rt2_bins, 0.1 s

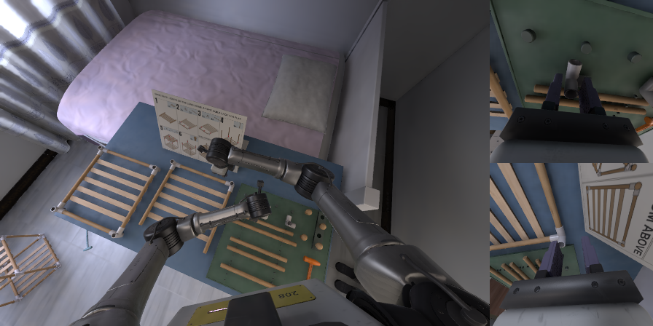R 458 34 118, 0 0 -100, 86 -51 0, 34. L 270 -68 42, 0 0 -100, -50 -87 0, 31. Base. Camera 215 -10 784, 36 -6 -93, -17 -98 0

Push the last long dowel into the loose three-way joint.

0 128 128 128 128 128 128 162 128 128 128 128 128 128 255 128 128 128
